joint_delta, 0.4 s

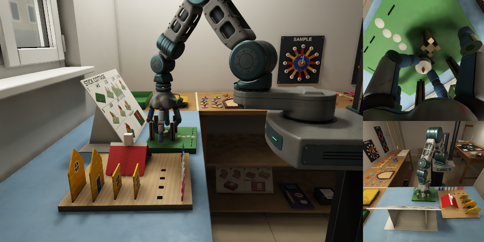R joints 8 24 31 118 0 30 -31, 524 -203 49, 1 -1 -100, 100 0 1, 29, tips 0 -23 157, 97 0 156, 0 24 157, -98 0 156. Torso joints 580. Base. Camera 376 774 382, 8 -95 -29, -100 -8 -1

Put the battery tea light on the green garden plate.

R500499517500500484500485t500509496i500500500m500486493r500500500 B500500500
